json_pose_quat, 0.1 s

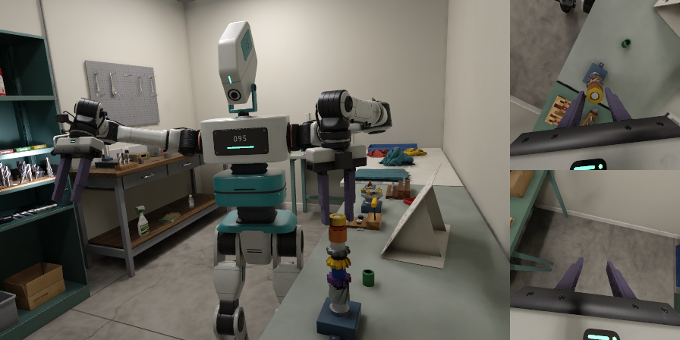R 570 -381 1120, 46 -7 -88, -14 -99 0, 56. L 545 328 1058, 0 0 -100, -46 89 0, 49. Base. Camera 1312 314 1325, -96 -22 -19, -21 98 -7
{"right": {"position": [0.570, -0.381, 1.120], "rotation": [0.017, 0.968, -0.069, 0.241], "gripper": 0.056}, "left": {"position": [0.545, 0.328, 1.058], "rotation": [0.000, -0.234, 0.972, 0.000], "gripper": 0.049}, "base": [0.000, 0.000, 0.000]}

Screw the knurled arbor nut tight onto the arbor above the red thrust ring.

{"left": {"position": [0.545, 0.327, 1.058], "rotation": [0.000, -0.451, 0.893, 0.000]}}
